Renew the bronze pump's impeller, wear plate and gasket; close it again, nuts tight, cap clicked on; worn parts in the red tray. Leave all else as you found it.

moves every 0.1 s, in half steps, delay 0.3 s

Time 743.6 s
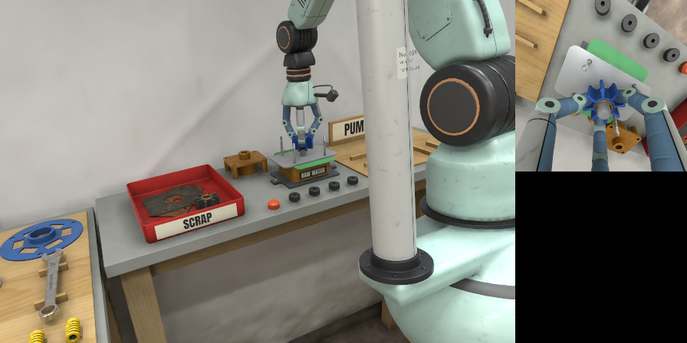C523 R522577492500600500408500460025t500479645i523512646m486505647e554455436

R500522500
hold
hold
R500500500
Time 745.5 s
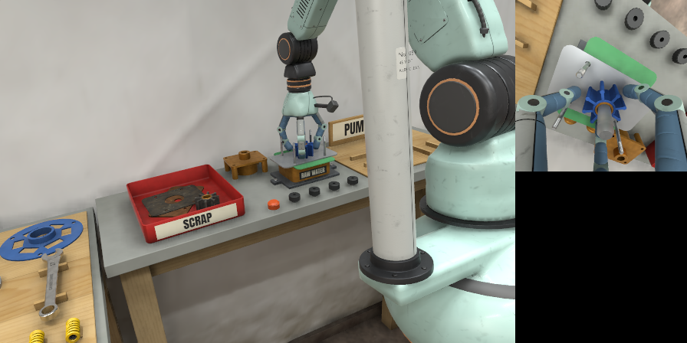C523 R522582492500600500408500460068t500460646i539522646m464521646e553458439

hold
hold
Rm501499500
hold
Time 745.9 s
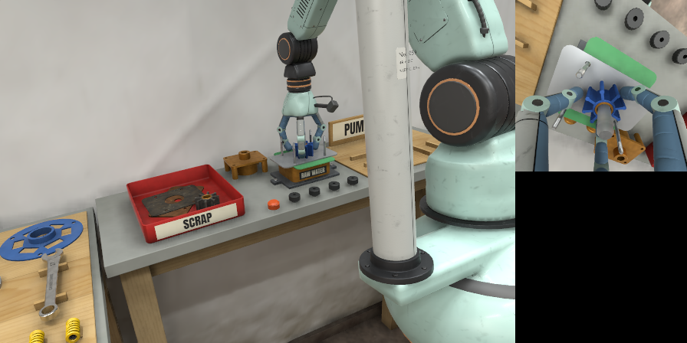C523 R522582492500600500408500460059t500463647i533519646m467519646e553458439

hold
R500502500
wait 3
R500482500
R500460500
R500438500
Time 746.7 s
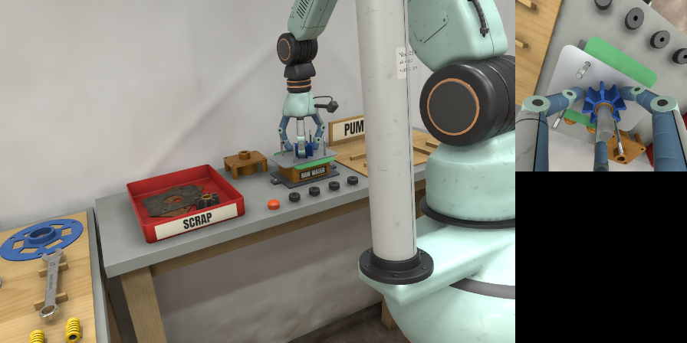C523 R522583492500600500408500460058t500463647i532519646m468519646e552458440

R498424500
R481432508500506500500
R460452516498516500500
R437474525498524500500
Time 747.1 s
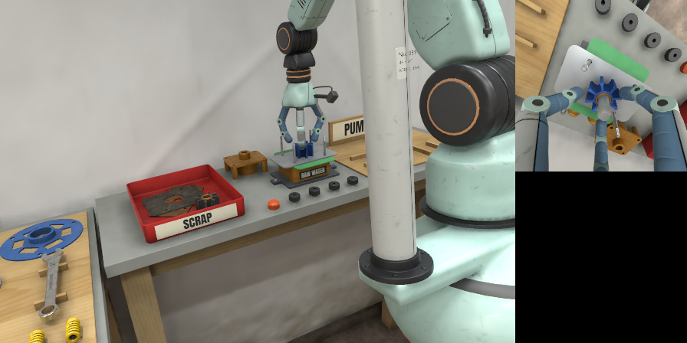C523 R522575492500600501408500460058t500463647i532519646m468519646e555455435

R420492531500530500500
R414500535500532500500
R412502534500534500500
R410506534500534500500
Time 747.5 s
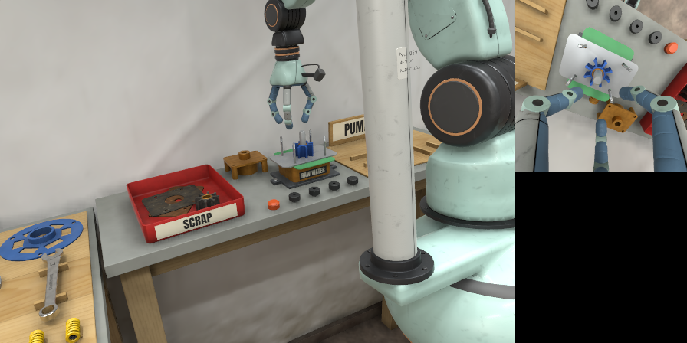C523 R514563495500600500404500470058t500463647i532519646m468519646e554454434

R412514532500532500500
R431536526502526500500
R452556519502520502500
R475556511
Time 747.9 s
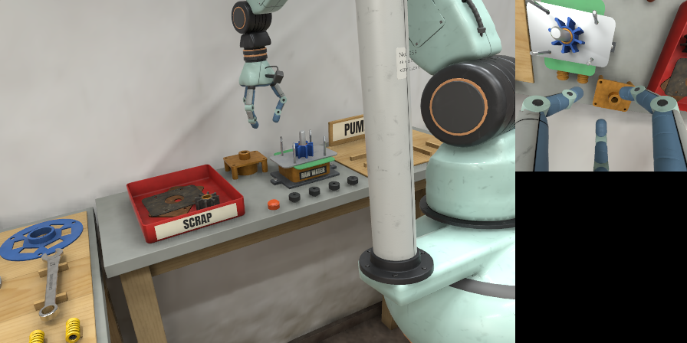C523 R495564503501600500400501495058t500463647i532519646m468519646e543463442

R491544505500504502500
R500524500
hold
hold
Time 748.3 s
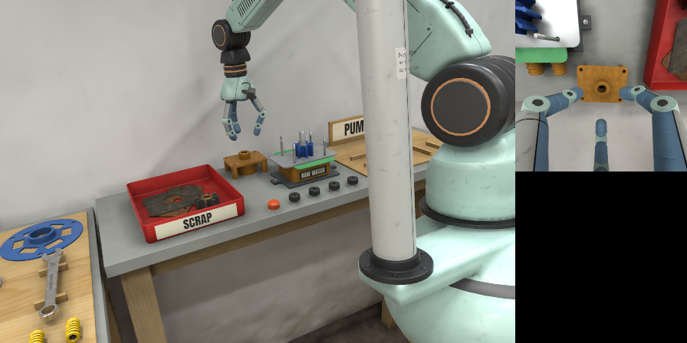C523 R483573507500600500401500511058t500463647i532519646m468519646e534473448

hold
R500506500502504500500t500504500i497498500m503498500
R500516500502508500500t500505500i496498500m504498500
R500528500t500505500i496498500m504498500
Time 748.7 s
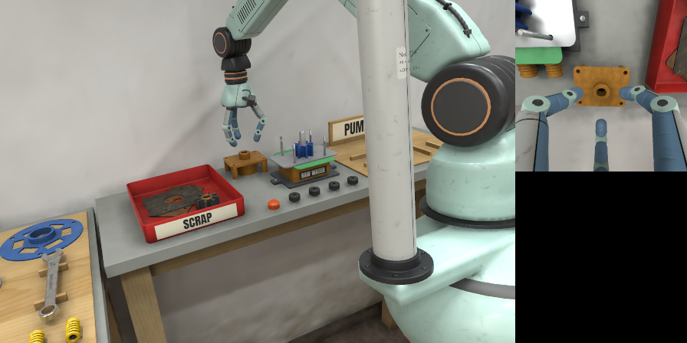C523 R483576507500600500401500511058t500463647i532519646m468519646e534474449

R500538500t500505500i496498500m504498500
R500536500i496498500m504498500
R500528500t500504499i496497499m504498499
R500522500t500501500i498499500m502499500
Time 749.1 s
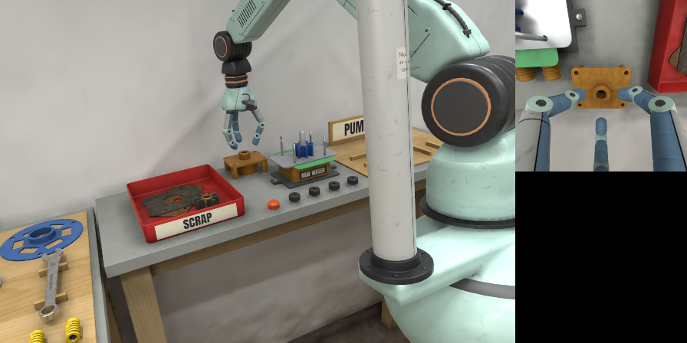C523 R483580507500600500401500515050t500468647i529517646m471517646e533475450

R500520500
R500512500
hold
hold
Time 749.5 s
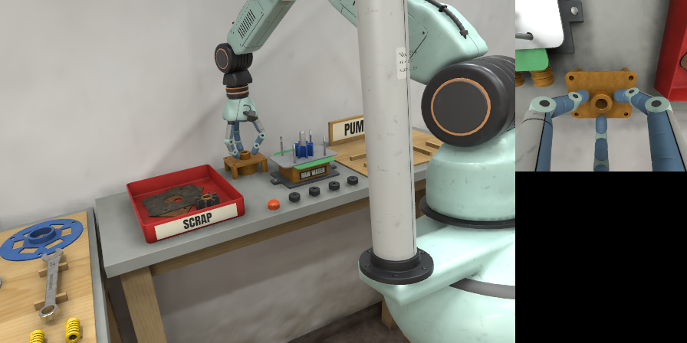C523 R483586507500600500401500515042t500472646i525515646m475515646e532478451

Rt500505500i496498500m503498500
hold
Rt500505500i496498500m503498500
Rt500505500i496497500m503498500
Rt500505500i496497500m503498500
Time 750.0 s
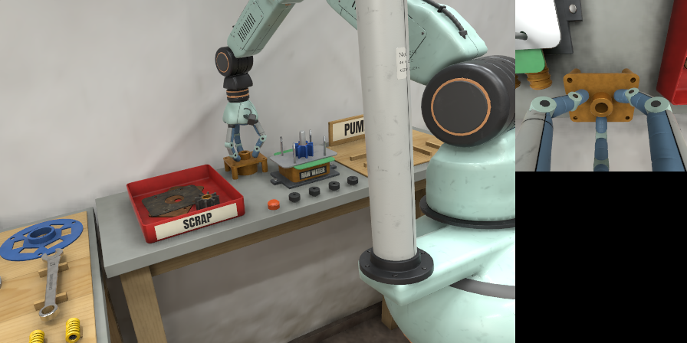C523 R483588507500600500401500515041t500472647i525515646m475515646e531479452

Rt500505500m503498500
Rt500500499i496498500m503498500
Rt500499499i501500500m504498500
Rt500507497i493496497m506497498
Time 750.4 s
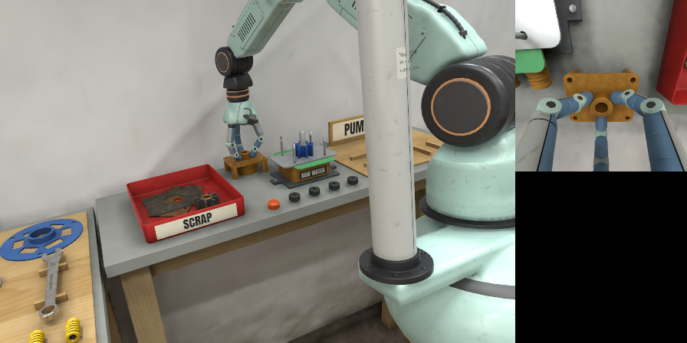C523 R483588507500600500401500515030t500478647i520512646m479512646e531479452

Rt500520492i479488488m520489489
Rt500526488i472484482m526485483
Rt500523488
R498496500t500524487i472482480m527484481
R498478500t500526485i469480477m530482478
R500456500t500523487i472482480m527484481
R500422500500500500500t500526485i469480476m530483478
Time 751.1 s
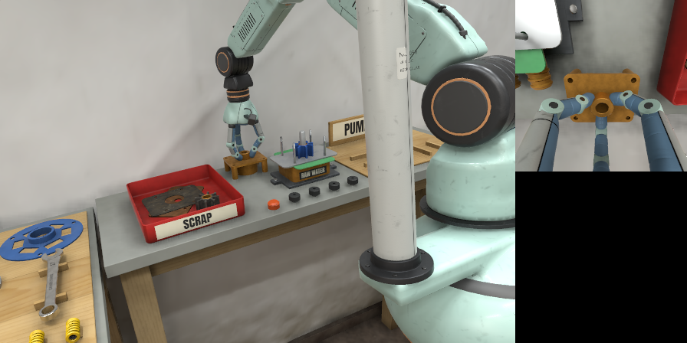C523 R483588507500600500401500515024t500481646i518511646m482511646e531479452

R502398498t500528483i466478473m532481475
R506388497t500530482i464478471m534480473
R517392494
R538406484m533481473
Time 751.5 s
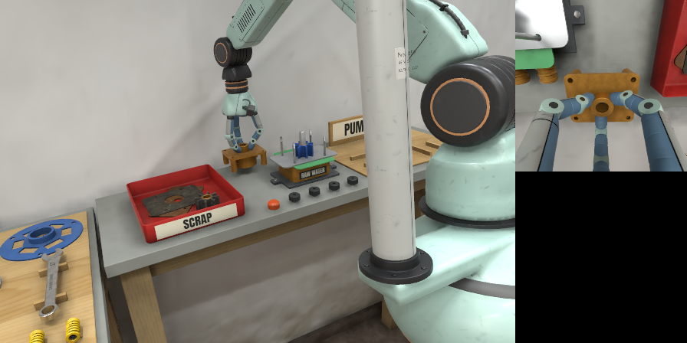C523 R483580507500600500401500515024t500481646i518511646m483510646e533475450

R559420476500498500500
R576444468
R589466464500498500500
R595484460498496498500
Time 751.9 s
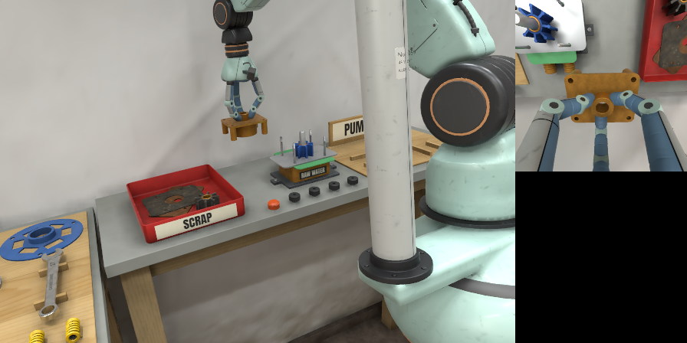C523 R487558505500600500401500515023t500482646i518511646m483510645e540465443

R595492462i465477470m534482473
R582496465
R570500470500498500500
R551512479
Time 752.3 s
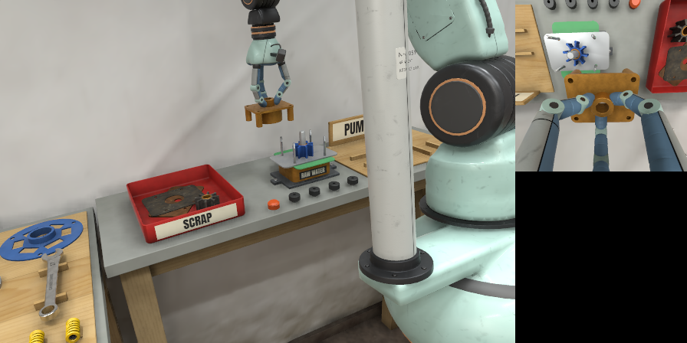C523 R506550498500600501401500512023t500482646i518511646m483510645e552454433

R529526489
R513532495
R504528498
R500516498
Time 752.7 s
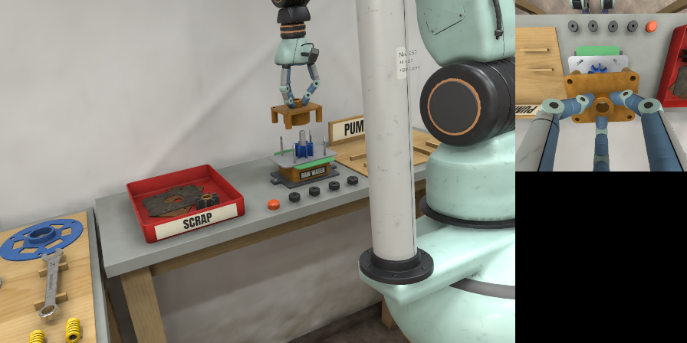C523 R521552491499600501401499511023t500482646i519511646m484510645e560449425

hold
hold
hold
hold
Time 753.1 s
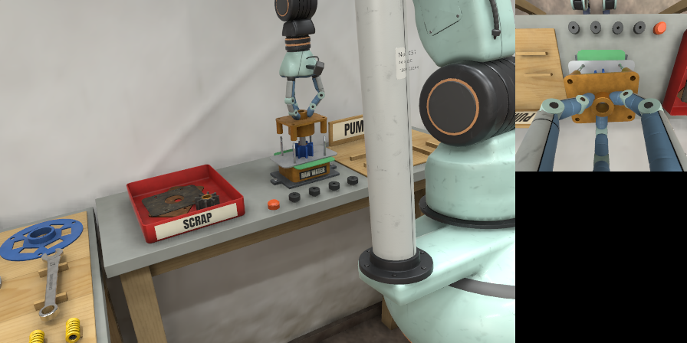C523 R522559491500600500401500511023t500482646i519511646m484510645e559450427

hold
R502496502496506500500
R502498504494510497500
R502502502
R500506500498502500500
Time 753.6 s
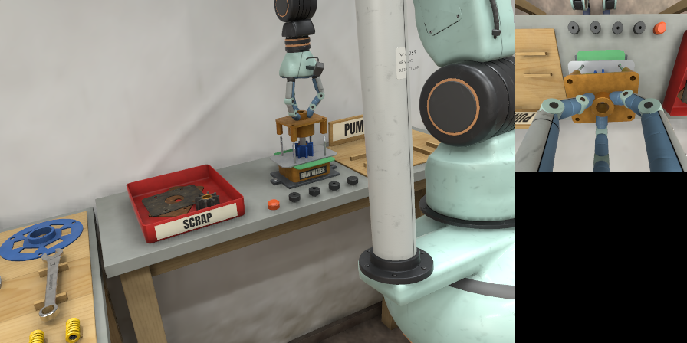C523 R522559491500600500401500512023t500482646i519511646m484510645e559450427

R500506498
R500506500
R500506500
R500504500
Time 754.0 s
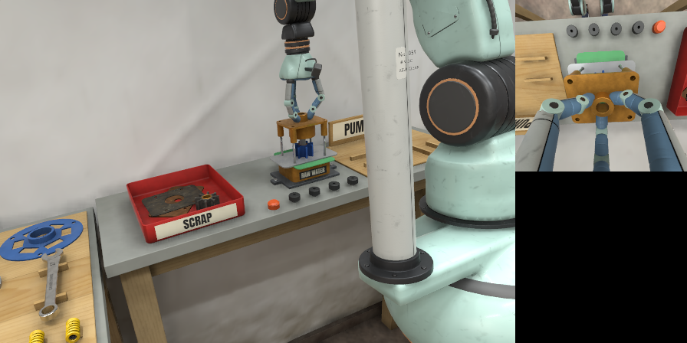C523 R523561491501600497401502516023t500482646i519511646m484510645e558451429

R500500500
hold
hold
hold
